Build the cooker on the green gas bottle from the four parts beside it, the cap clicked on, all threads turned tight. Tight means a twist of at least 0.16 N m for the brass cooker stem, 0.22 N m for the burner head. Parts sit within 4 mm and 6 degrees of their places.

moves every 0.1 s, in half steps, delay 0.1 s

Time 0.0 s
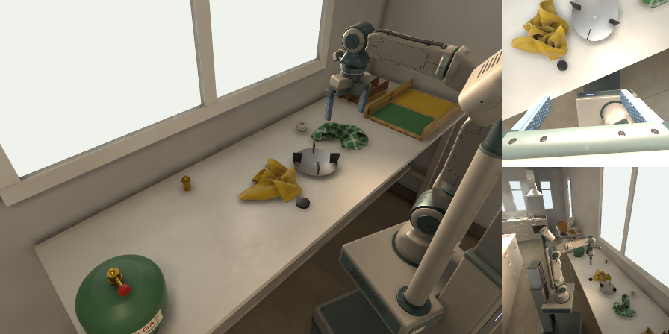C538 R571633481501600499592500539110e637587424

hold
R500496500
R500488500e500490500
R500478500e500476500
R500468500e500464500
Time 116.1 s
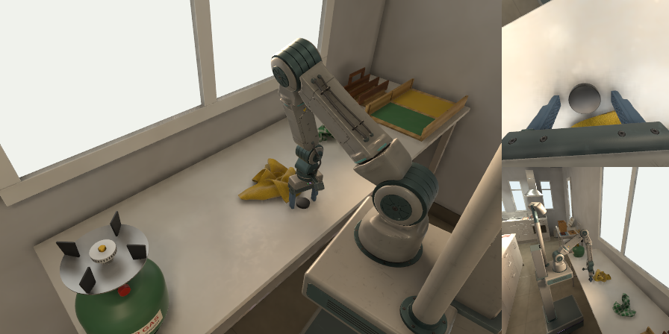C538 R546718471500600500409500458080e527577444

R502500499500500500464
hold
hold
hold
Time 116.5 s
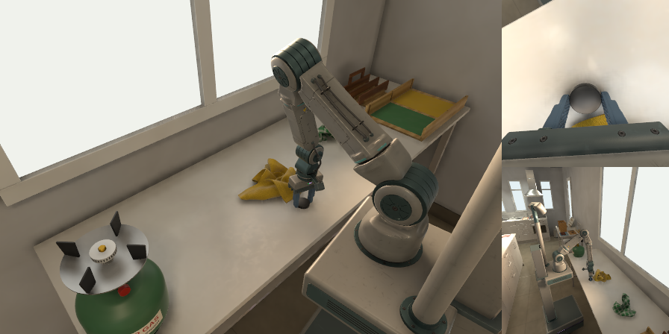C538 R546718471500600500409500458049e527577444

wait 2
R500478500500496500500
R497452499500492500500
R491424496500486500500
R484408493500478500500
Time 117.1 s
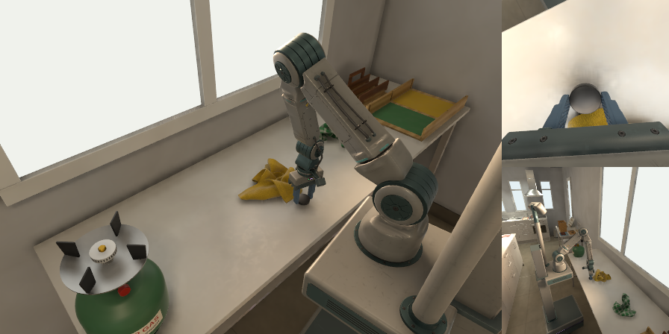C538 R546711471500600500411500454049e528573441

R472398488500474500500
R462398482500472500500
R451402475499472498500
R442408471499472498500
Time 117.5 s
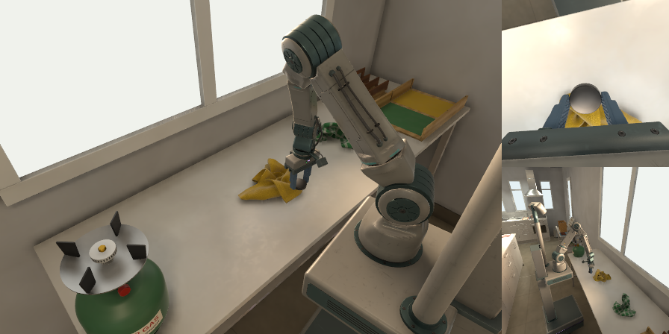C538 R540690468500600501421500438049e531559423

R434414469500472500500
R427420466498472501500
R423428461498472501500
R420434456500472500500
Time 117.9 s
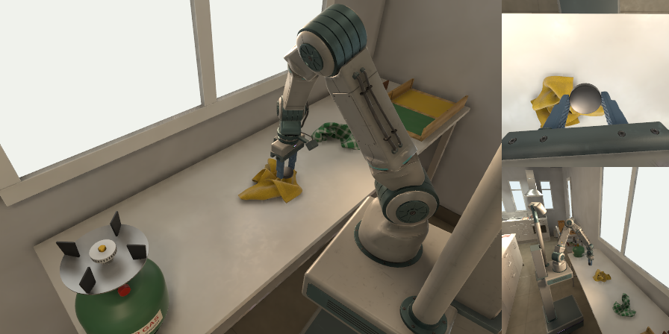C538 R526673461500600500435500424049e536550404

R418438453500472500500
R417442451500474500500
R416448449500474500500
R414450446500472500500
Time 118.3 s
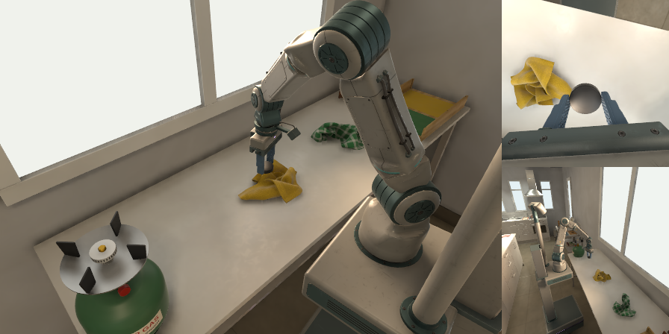C538 R508660451500600500451500413049e541546392

R413454441498472501500
R412458440498472501500
R413462437500472500500
R414466434500472500500
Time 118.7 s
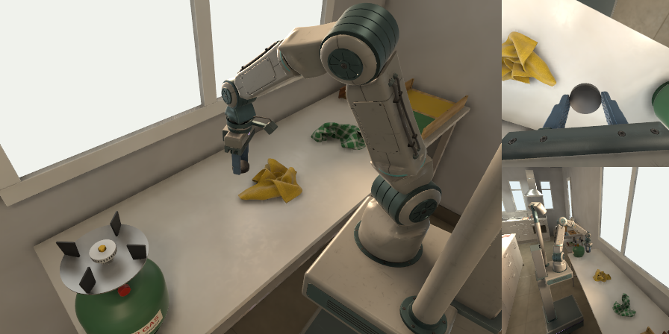C538 R490651439500600500470500405049e542546385

R416468430500472500500
R418470429498472501500e480516470
R419472427498472501500e476518470
R418476425500472500500e473520474
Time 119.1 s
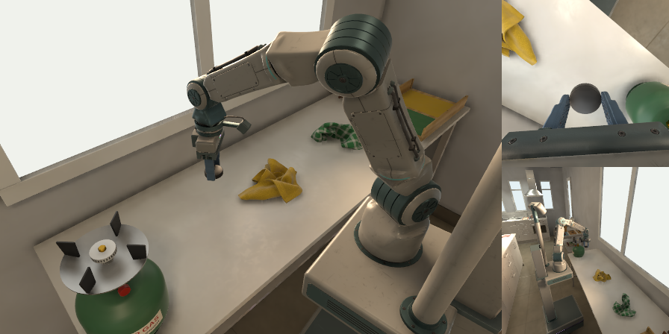C538 R473644425500600500490500400049e539548379

R420478421500472500500
R422482420500472500500
R425484418499474503500
R424486416499474503500
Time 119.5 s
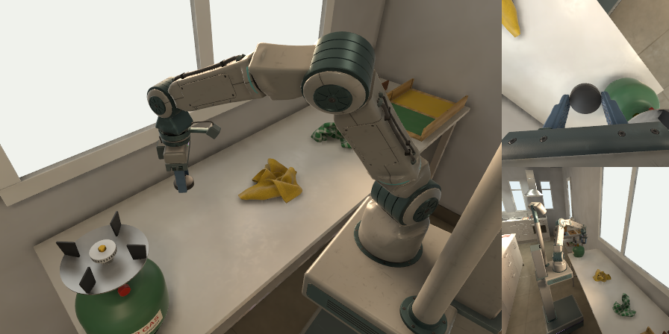C538 R456640408501600500510500401049e533553374

R428488414500472500500
R429492412500472500500
R432498410500472500500
R435502411498472501500
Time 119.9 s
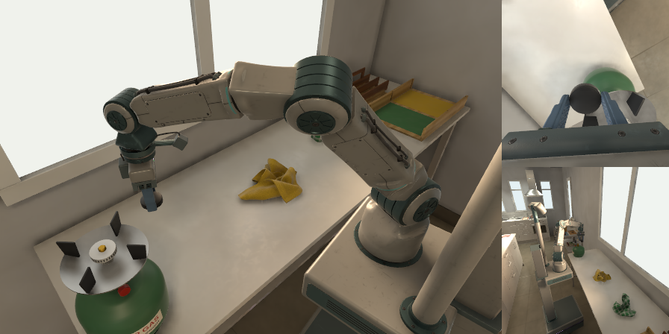C538 R441638390500600500530500404049e526560369

R438510411498472501500
R443516417500474500500
R463518443500482500500
R482514473
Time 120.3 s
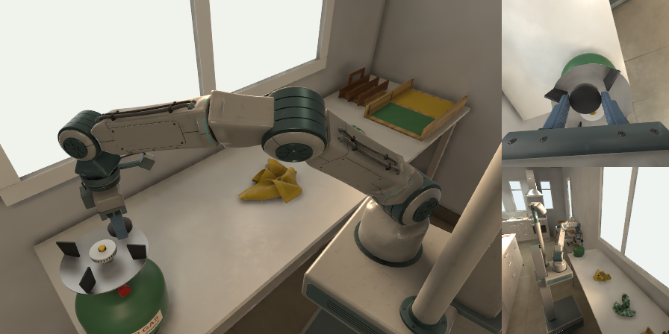C538 R429640372501600500548500412049e517570366

R496506493499498503500
R499504498
R499502498500498500500
hold
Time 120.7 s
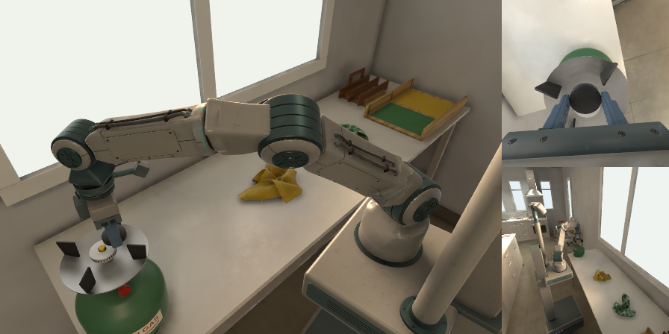C538 R428642370500600500549500413049e515572364

hold
hold
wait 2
R493500495
R483502491
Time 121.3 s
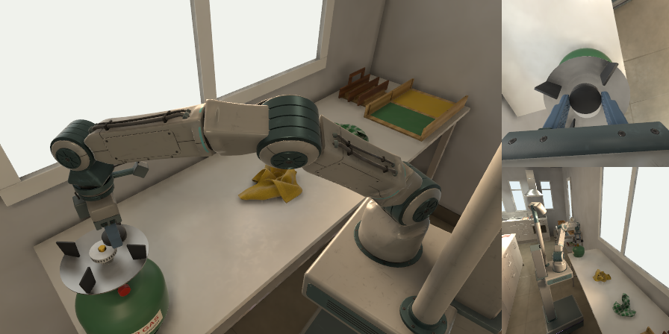C538 R427642370500600500550500413049e515573365

R476504486
R473506485
R479508487
R486510492
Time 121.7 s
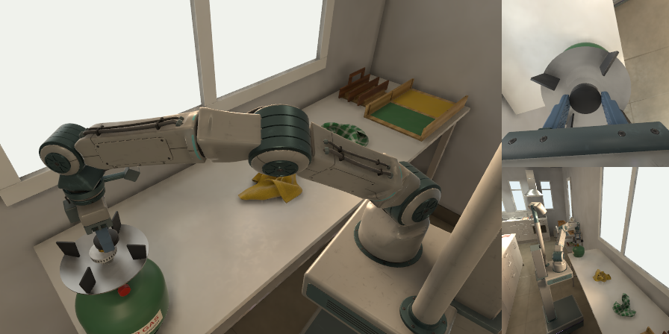C538 R423643367500600500550500413049e511578365

R493508495
R496508498
R497510499
R500512500
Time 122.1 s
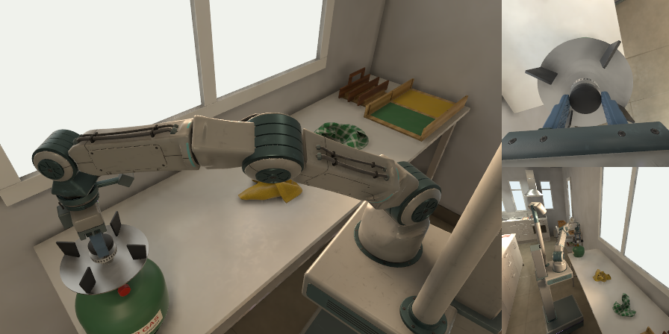C538 R421645366500600500550500413049e509581365

R501514502
R501514502
R500514500
R500518500
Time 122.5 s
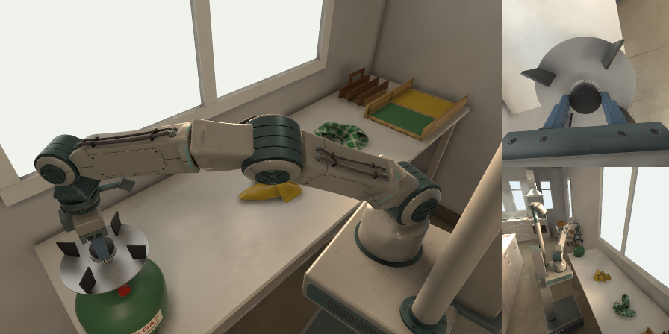C538 R421648366500600500550500413049e509581365

hold
hold
hold
R502508499499500498510
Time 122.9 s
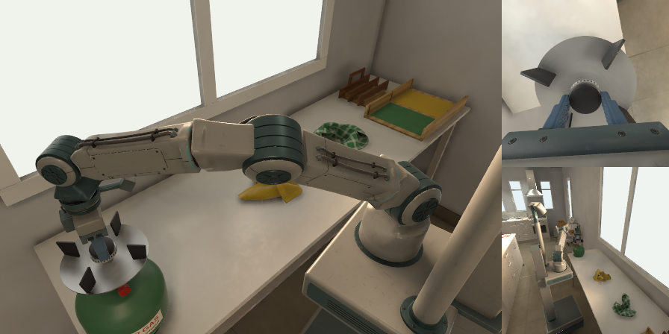C538 R421648366499600500550500413049e509581365

R502498499499500498509
R500478500
R501456502501500502521
R504438502
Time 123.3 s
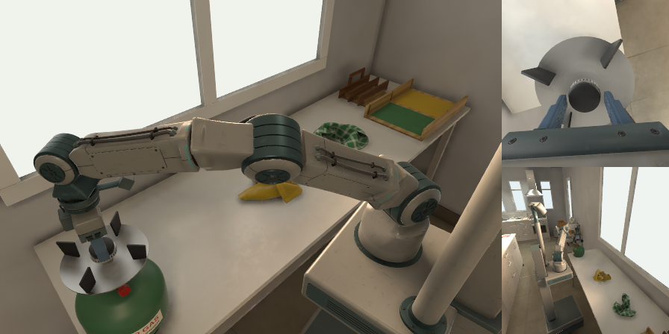C538 R421646366500600499550500413060e509581365

R508426502
R520420502
R533422504
R540434502e534458492
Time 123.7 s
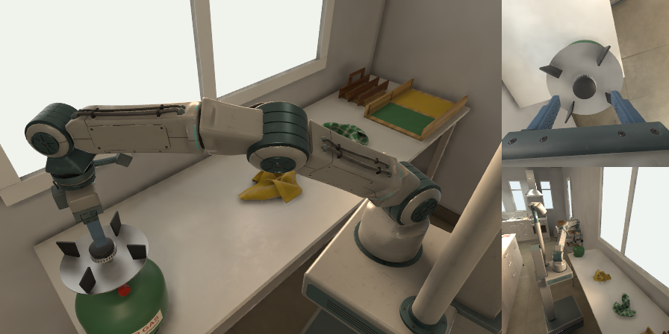C538 R423630366499600500550500413080e511577367

R540450502
R532470503
R521482504
hold
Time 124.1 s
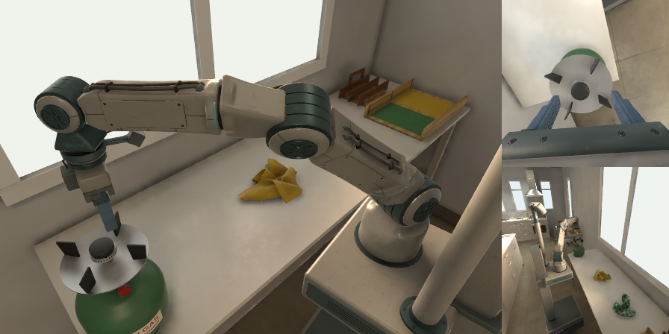C538 R431621367499600500550500413080e519568365

R504498500
hold
R500500500
hold
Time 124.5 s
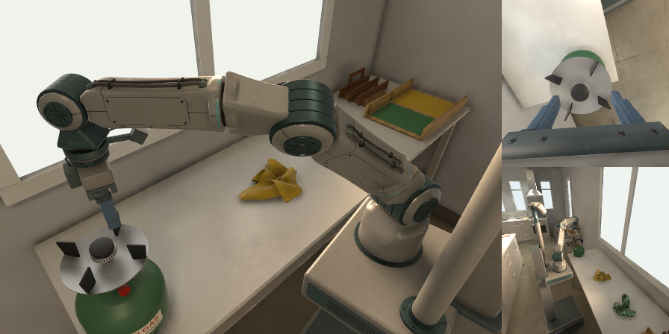C538 R431621367499600500550500413080e520567365

hold
hold
hold
hold
